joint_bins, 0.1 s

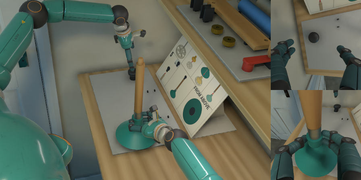R joints 84 57 -78 105 125 -17 42, 492 51 100, 15 90 -41, 99 -17 0, 31, tips 0 -27 145, 12 22 146, -12 20 146. L joints 120 62 -110 68 106 -63 83, 670 321 151, 33 7 -94, -53 -81 -25, 107, tips 0 63 146, 12 -62 147, -12 -61 147. Torso joints 454. Base. Camera -92 -597 944, 51 59 -63, 77 -63 3

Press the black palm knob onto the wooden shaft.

128 128 128 128 128 128 128 33 128 128 128 128 128 128 128 128 128 123 126 128 122 129 132 154 217 128 128 128 128 128 128 128 128 128 128 128 128 128
